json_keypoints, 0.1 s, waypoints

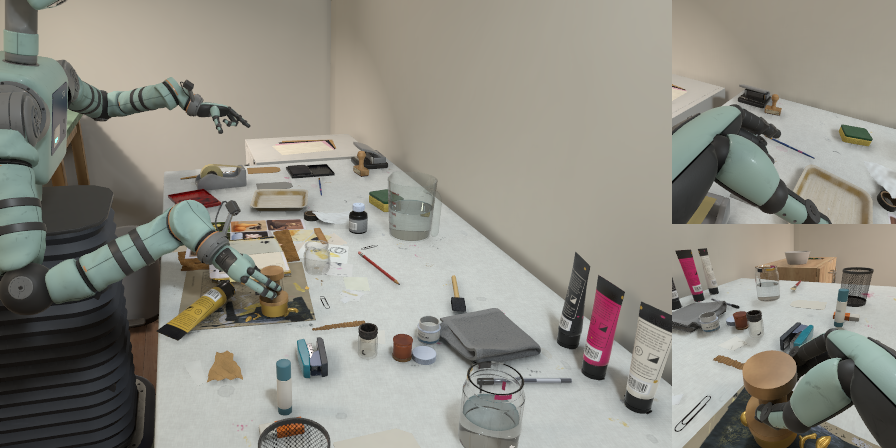R 510 -443 60, 74 3 -68, 6 -100 3, 20, tips 13 18 105, 20 49 106, 6 51 106. L 517 261 203, 47 -67 -57, -82 -57 0, 61, tips 13 11 103, 13 -89 104, 5 -36 62. Base. Camera 381 -1400 575, 24 90 -37, 97 -25 0
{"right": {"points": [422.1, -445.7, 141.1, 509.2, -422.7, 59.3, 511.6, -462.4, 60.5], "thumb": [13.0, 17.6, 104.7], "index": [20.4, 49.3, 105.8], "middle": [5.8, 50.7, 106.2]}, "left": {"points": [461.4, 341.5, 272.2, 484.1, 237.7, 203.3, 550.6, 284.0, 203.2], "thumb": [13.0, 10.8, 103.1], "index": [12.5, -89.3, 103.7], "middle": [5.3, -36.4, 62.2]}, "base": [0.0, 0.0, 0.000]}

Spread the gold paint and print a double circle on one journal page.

{"right": {"points": [421.3, -445.5, 133.2, 508.8, -429.6, 51.7, 510.4, -454.5, 52.4], "thumb": [14.9, 32.6, 101.8], "index": [18.4, 40.4, 102.6], "middle": [4.7, 44.6, 104.1]}, "left": {"points": [461.2, 341.6, 272.2, 484.1, 237.9, 203.3, 550.3, 283.9, 203.2], "thumb": [13.1, 10.9, 103.1], "index": [12.6, -88.6, 103.8], "middle": [5.3, -36.6, 61.9]}, "base": [-0.7, -0.9, 0.000]}
